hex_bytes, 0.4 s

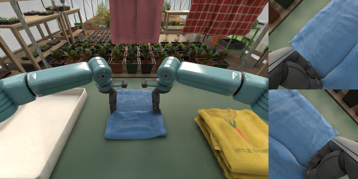R 103 420 355, 0 91 -42, 0 42 91, 1, tips 15 37 125, 21 53 126, 4 52 126. L -102 420 355, 0 91 -42, 0 -42 -91, 0, tips 15 -38 125, 22 -51 126, 8 -48 125. Base. Head 0 40. Camera 449, 0 64 77, 100 0 0

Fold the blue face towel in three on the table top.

80E8027FF7FF7F57E6FFF7D970588B8198E186D7F88948387F27F08057E67E77F4FFF7E88F488B8257278737FC77283F800800800800800
